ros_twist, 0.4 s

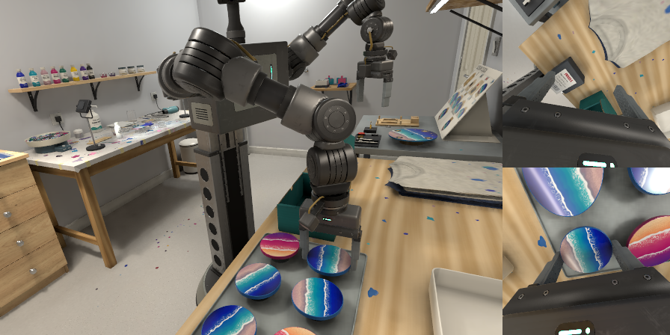R 608 -282 39, 0 0 -100, -93 -36 0, 88. L 440 220 270, 0 0 -100, 91 -43 0, 110. Base. Camera 879 -711 449, -70 61 -37, 68 73 -8

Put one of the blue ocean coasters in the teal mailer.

right_twist: {linear: {x: 0.002, y: -0.006, z: 0.053}, angular: {x: 0.00, y: 0.00, z: 0.00}}
right_gripper: {position: 0.081}
left_twist: {linear: {x: 0.000, y: 0.000, z: 0.000}, angular: {x: 0.00, y: 0.00, z: 0.00}}
left_gripper: {position: 0.110}
cmd_vel: {linear: {x: 0.000, y: 0.000}, angular: {z: 0.000}}
